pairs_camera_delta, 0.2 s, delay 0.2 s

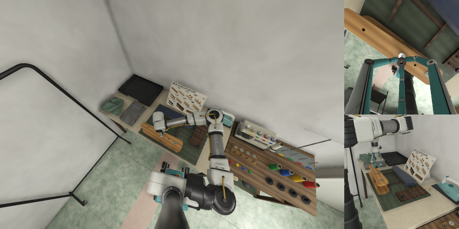R -97 169 1060, 0 50 87, 92 35 -20, 21, tips 0 -17 199, 15 8 200, -14 9 199. Base. Camera 1993, 0 -49 -87

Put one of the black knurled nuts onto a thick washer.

position x=+1 y=+20 z=+35 rotation rx=+0.0 ry=+0.1 rz=+0.0 grip=-15 thumb thumb_x=+0 thumb_y=+14 thumb_z=-4 index index_x=-16 index_y=-12 index_z=-7 middle middle_x=+17 middle_y=-10 middle_z=-7 | base forward=+0 left=+0 turn_left=+0.0
